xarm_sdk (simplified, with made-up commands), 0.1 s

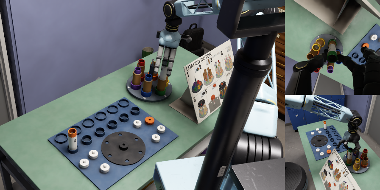R 881 -42 1084, 0 0 -100, -89 45 0, 27, tips 0 -28 176, 30 95 176, 0 23 178, -30 106 172. Camera -465 525 2007, 74 -26 -62, -25 -96 10
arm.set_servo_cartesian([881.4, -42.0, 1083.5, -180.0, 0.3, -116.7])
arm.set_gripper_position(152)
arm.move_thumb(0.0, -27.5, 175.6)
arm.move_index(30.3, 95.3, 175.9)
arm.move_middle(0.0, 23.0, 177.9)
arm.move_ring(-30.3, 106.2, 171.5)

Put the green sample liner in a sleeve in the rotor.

arm.set_servo_cartesian([881.6, -41.9, 1062.8, -179.9, 0.4, -116.7])
arm.set_gripper_position(70)
arm.move_thumb(0.0, -14.3, 171.6)
arm.move_index(30.3, 95.0, 176.0)
arm.move_middle(0.0, 3.1, 170.4)
arm.move_ring(-30.3, 108.2, 170.5)
